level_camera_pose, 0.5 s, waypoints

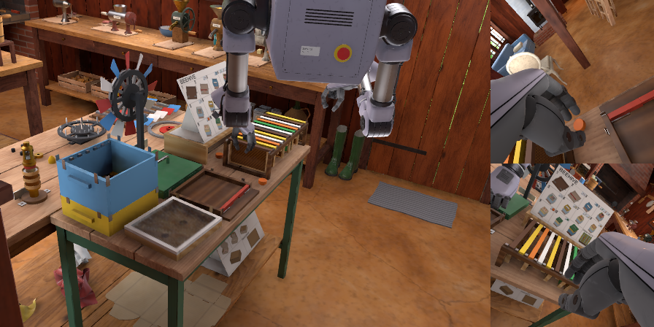R 401 628 1792, -11 99 7, -81 -13 57, 23, tips 15 28 124, 22 66 125, 5 66 125, -11 40 66, -27 37 59. L 51 792 1673, 2 100 -1, -93 3 38, 24, tips 15 -27 124, 22 -66 126, 5 -66 126, -11 -40 66, -27 -38 59. Base. Camera 962, 4 46 89, 100 -8 0
R600657698489599507419487557023t500500500i500500500m500500500r500500500l500500500 L513698668502600499407503538024t500500500i500500500m500500500r500500500l500500500 B500500500

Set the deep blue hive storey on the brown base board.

R579671709486599504405485527024l500499500 L517674704502600499404502528023l500500499
